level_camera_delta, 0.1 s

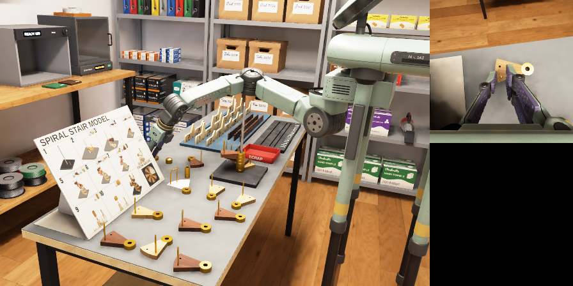R -234 551 1376, -43 87 25, 49 0 87, 18. Base. Camera 604, 1 34 94, 100 -4 0

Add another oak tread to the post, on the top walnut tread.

R497505502500500500500 B500500500
